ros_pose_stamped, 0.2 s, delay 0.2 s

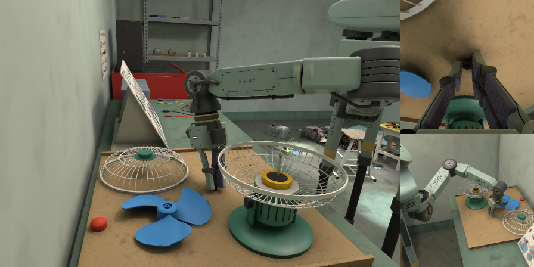R 694 -35 33, -5 27 -96, -99 -17 0, 15. Base. Camera 1044 502 380, -46 -82 -33, -88 48 5
pose: {position: {x: 0.6935, y: -0.0353, z: 0.0332}, orientation: {x: -0.757, y: 0.639, z: 0.106, w: 0.089}}
gripper: {position: 0.0147}
base: {forward: 0.0000, left: 0.0000, turn_left: 0.000}

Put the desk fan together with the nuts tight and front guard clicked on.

pose: {position: {x: 0.6935, y: -0.0357, z: 0.0307}, orientation: {x: -0.762, y: 0.644, z: 0.055, w: 0.044}}
gripper: {position: 0.0248}
base: {forward: -0.0002, left: -0.0001, turn_left: 0.000}
